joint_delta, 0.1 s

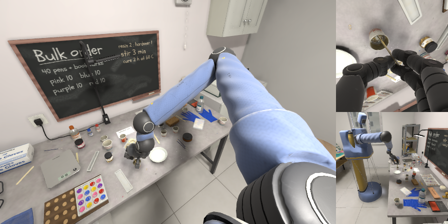R joints 100 43 -123 135 -57 -45 118, 642 -173 111, 54 9 -84, 47 80 38, 0, tips 0 -6 176, 15 9 178, -15 8 177. Torso joints 701. Base. Head -34 36. Camera 129 -55 773, 67 -46 -59, -57 -82 0

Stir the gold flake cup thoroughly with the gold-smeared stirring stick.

R505523493496521508463500t500504498i500496499m500498499 B500500500 E500500
